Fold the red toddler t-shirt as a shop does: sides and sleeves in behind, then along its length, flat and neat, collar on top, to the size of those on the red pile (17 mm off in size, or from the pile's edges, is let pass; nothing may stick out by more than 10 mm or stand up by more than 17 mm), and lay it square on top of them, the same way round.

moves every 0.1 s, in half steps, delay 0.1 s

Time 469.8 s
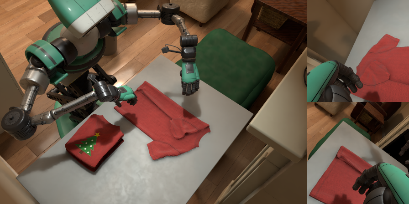C556 R478760426500600501573500569026t515527625i521567625m504568625r487568622l472570610e385731381 L545754446502600498490502600025t515474624i521433625m504433625r488433622l472430609e532732551

R493496456498504500500 L475496527
R496498460500504500500 L474498523502504504500
R497500474 L484498516
hold
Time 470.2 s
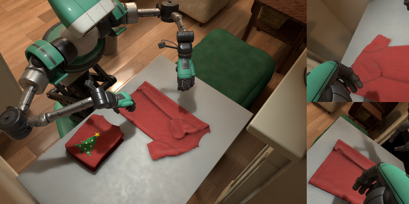C556 R477760417500600500575500566026t515527625i521567625m504568625r487568622l472570610e382731381 L540753451500600500493500600025t515474624i521433625m504433625r488433622l472430609e531732555

hold
R500498500
R502498498t500501500i500499500m500498501r500498500l501499500 L498500500t500498500i500501500m500501500r500502500l500502500
R509498489 L484500502500504500500t501496499i501500500
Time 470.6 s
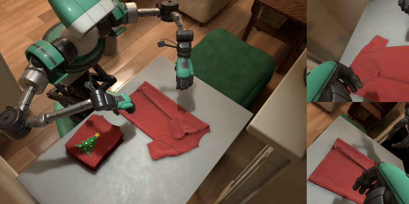C556 R477760416500600500575500566025t515527625i521567625m504567625r487568622l472569610e382731381 L540753452500600500493500600025t515473624i521433625m504434625r488433622l472431609e531732555

R516500480498498498500i500499500m500498500 L468500503500508500500t501489497i500504499m500502499r500501500
R522500476498496498500 L460500504500510500500t500499500i500499500m499500500
R521500474498496498500 L458500504500512500500t500495499i500503500m500501500
R523502473500496500500 L456502505500512500500t501490497i500505499m500503499
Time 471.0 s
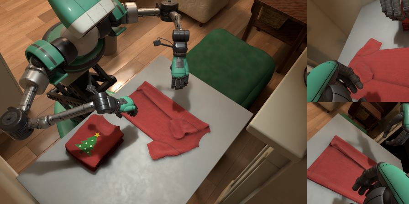C556 R482760411501600499573500568023t515527625i521566625m504565625r487566621l473569610e385732381 L531753452500600500501500600016t515466623i521435625m504435625r488434622l472432609e531733556

R523502473498496498500e520496498 L456502505500512500500t500504501i500500501m500500501e498496504
R523502473498494498500 L454502503500514500500i500498501m500499501e498494504
R523502471 L452502501500514500500
R525504471500496498500 L450506501500514500500
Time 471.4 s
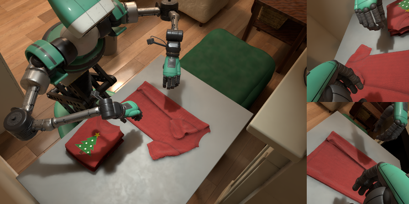C556 R487760405502600499571500570023t515527625i521566625m504565625r487566621l473569610e390731380 L522754453500600500510500599021t515471624i521435625m504435625r488434622l472432609e531732557

R525506471498496498500 L450508501500514500500
R527506471498494498500 L448506500500516500500
R527506471498494498500 L445506498502516500500
R527508469498494498500 L445508498502516500500
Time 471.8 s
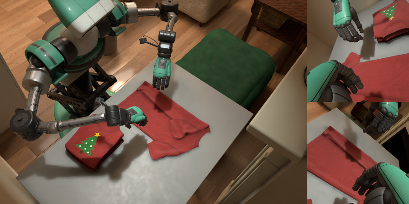C556 R492762399503600498568500573023t515527625i521566625m504565625r487566621l473569610e395733380 L511756453501600500521500598021t515471624i521435625m504435626r488434622l472432609e531733555

R527508469498494498500 L445510496500518500500
R529510471498494498500 L445510494500518500500
R529510473498494496500 L445510494500518500500
R527512473498494496500 L447512492500518500500
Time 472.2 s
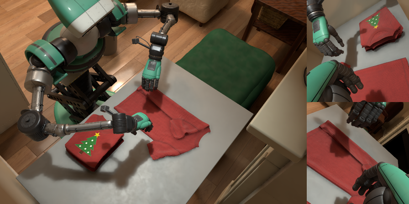C556 R497764394504600497565500576023t515527625i521566625m504565625r487566621l473569610e402734381 L501758452501600500532499595021t515471624i521435625m504435626r488434622l472432609e532734551

R525512473498494498500 L447514490500518502500
R527514475496494498500 L446516486500516502500
R527514475496494498500 L446518486500514500500e503502470
R526514477498494498500e527498505 L446520484500514500500e502502466
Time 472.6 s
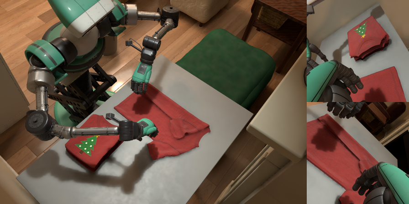C556 R503767388505600495562501579023t515527625i521566625m504565625r487566621l473569610e408735382 L491761449500600500543499590021t515471624i521435625m504435626r488434622l472432609e532736545

R524514479498494498500 L446522482500514500500e500506462
R522514482498496496500 L448526479498512500500e498510462
R521516486498496498500 L450528481498512500500
R521520486498496498500 L456530483500512500500
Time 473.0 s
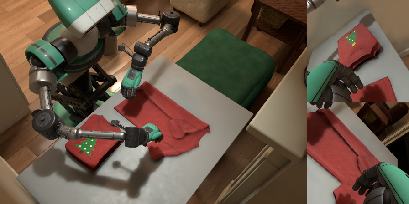C556 R508770384507600494559501581023t515527625i521566625m504565625r487566621l473569610e413735383 L480766445501600500551500586021t515471624i521435625m504435626r488434622l472432609e532737537

R521522486498496498500 L462530482500512500500
R519526488500496498500 L468530483500510502500
R515528490500496500500 L472530487500510500500
R515528490 L477532490500508500500
